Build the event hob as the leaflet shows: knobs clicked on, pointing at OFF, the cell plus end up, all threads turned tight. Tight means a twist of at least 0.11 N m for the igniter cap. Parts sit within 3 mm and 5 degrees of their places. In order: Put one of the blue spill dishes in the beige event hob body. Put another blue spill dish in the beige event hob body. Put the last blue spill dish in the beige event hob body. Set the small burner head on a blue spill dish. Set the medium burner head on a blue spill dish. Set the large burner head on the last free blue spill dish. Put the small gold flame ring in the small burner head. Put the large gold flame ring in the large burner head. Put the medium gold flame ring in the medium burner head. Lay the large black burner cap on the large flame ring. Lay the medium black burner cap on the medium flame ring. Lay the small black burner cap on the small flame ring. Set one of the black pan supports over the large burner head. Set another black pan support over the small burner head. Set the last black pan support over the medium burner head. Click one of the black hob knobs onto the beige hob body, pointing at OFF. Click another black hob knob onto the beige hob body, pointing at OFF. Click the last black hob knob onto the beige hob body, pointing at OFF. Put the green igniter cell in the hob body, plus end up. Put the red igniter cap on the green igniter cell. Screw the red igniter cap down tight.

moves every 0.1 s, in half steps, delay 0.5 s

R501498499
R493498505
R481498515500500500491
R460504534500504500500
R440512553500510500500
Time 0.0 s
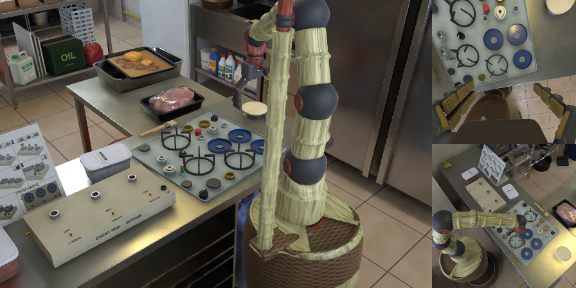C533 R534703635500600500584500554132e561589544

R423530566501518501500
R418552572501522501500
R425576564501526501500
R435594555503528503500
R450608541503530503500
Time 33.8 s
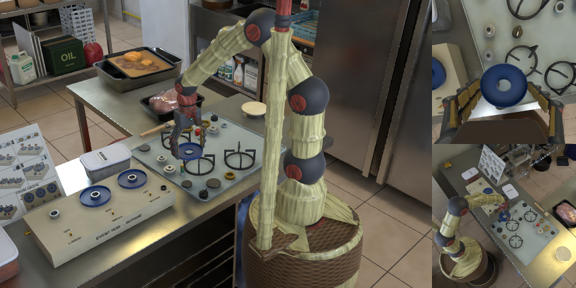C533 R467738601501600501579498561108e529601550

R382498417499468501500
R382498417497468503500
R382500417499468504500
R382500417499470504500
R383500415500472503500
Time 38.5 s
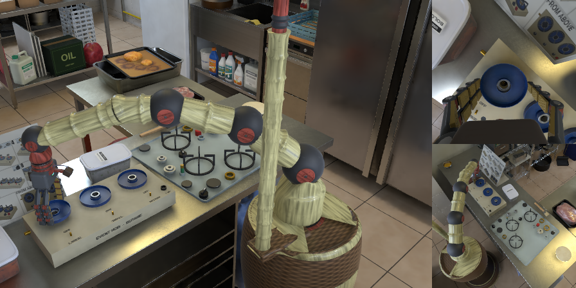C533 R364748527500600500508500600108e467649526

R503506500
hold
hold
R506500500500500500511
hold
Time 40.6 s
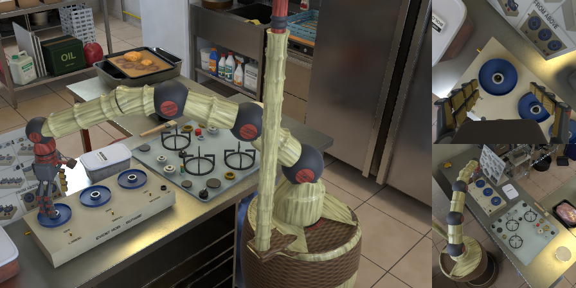C533 R370739535500600500512500599116e473639529

R586490608501526499500
R587492607501528499500
R586492608501528499500
R587494609501528499500
R587496609501526499500
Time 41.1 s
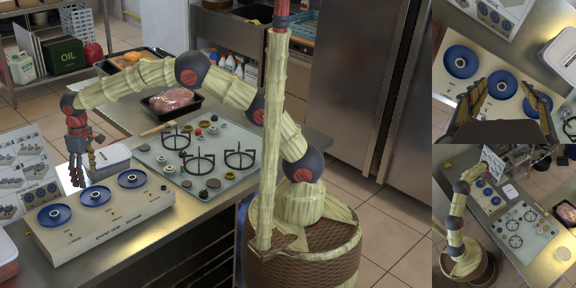C533 R390733562499600500530501595074e487624541

R586498608501526499500
R586500608501526499500
R586506608501526499500
R584514607500524500500
R581524604500522500500
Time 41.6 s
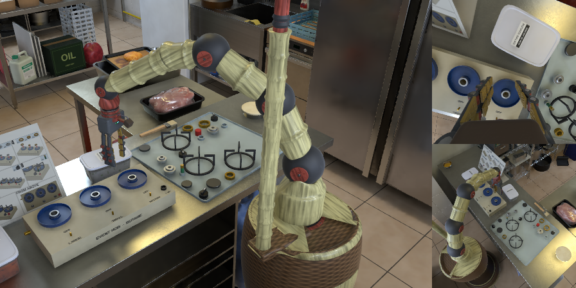C533 R411732590500600500552500586056e499617552

R577542597501520499500
R570560586501516499500
R550572561503512500500
R530572535503508500500
R513558512
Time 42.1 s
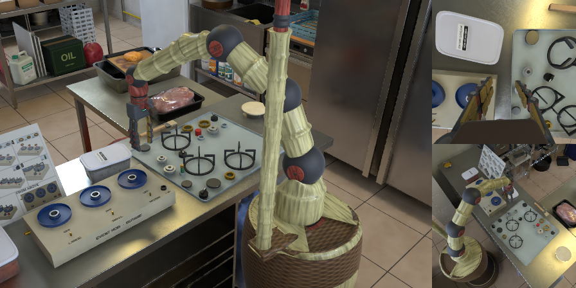C533 R431735617499600499569501572056e508616564

R504538501
R501516499
hold
hold
hold
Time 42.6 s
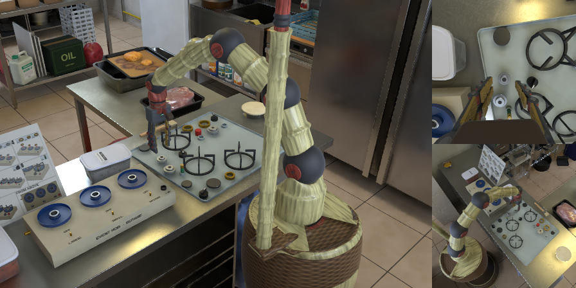C533 R442752631500600499576500565056e508623574

hold
hold
R501496499
R501496499
hold
hold
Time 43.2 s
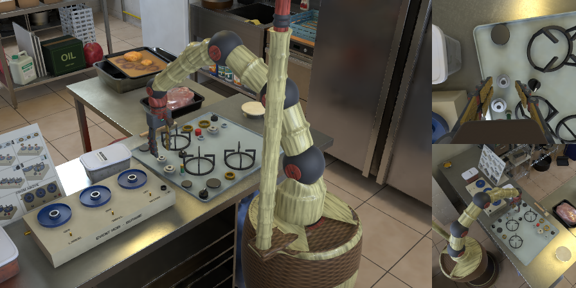C533 R442755631500600500576500565056e508624575

R501508496
R501520496
R501534496
R501536499500500500476
R503532497
R504520498
R503508500
hold
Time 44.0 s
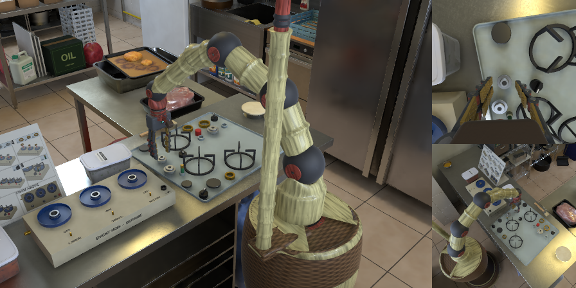C533 R441759631500600500576500565056e506626576

hold
hold
hold
R503476497
R503452497500500500490
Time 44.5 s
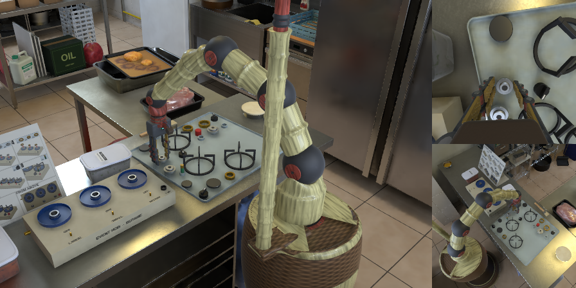C533 R442764631500600500576500565041e505629577

R495414490
R490392478
R473384452
R459392429
R442412406
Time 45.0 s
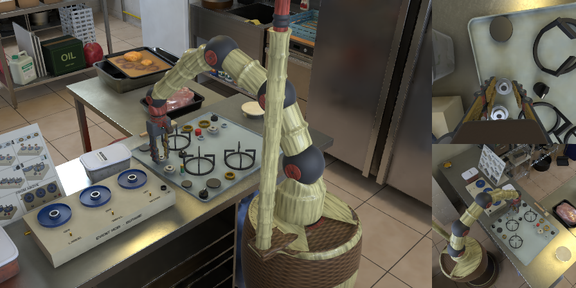C533 R441761631500600500576500565040e506627576

R432434392
R428458383
R427474380
R426486378
R426494378
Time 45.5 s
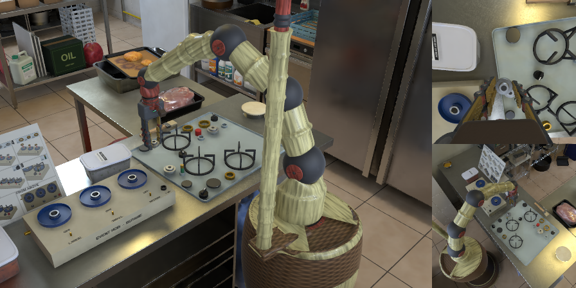C533 R433735617500600501576500565040e509615564

R424500377
R424504377
R426512378
R429520384
R443532401
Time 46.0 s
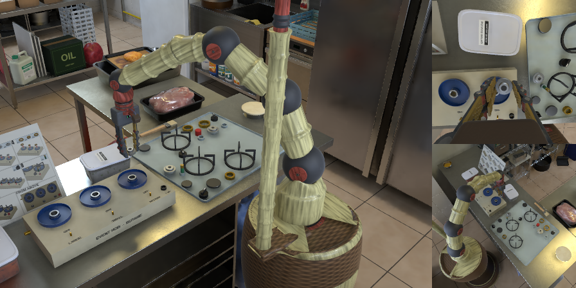C533 R414730587501600501576499565040e502614550

R456540423
R475540456
R492532482
R503516497
hold
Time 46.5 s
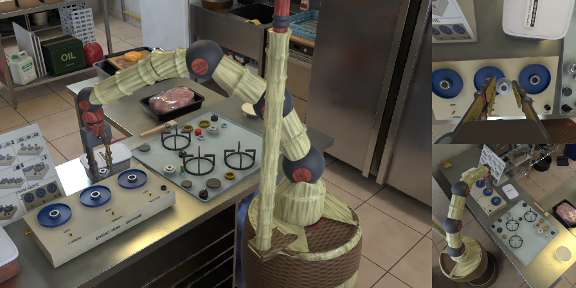C533 R396734558501600501576498565040e490621539

R503496500
hold
hold
hold
hold
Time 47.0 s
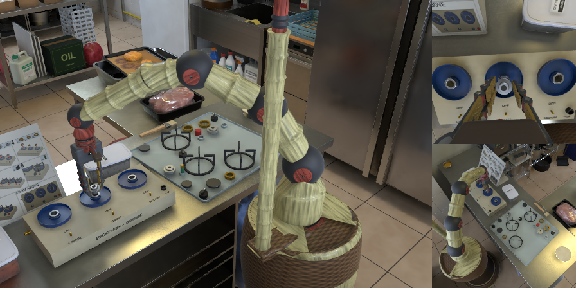C533 R393742552500600500576500565040e486625537

hold
hold
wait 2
R506494500
hold
hold
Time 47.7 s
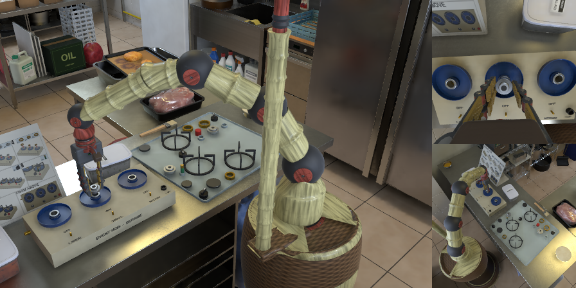C533 R392742552500600500576500565040e486625537

R503496500
hold
R503498500
R501500501
R501504501
R501506501
R503506500
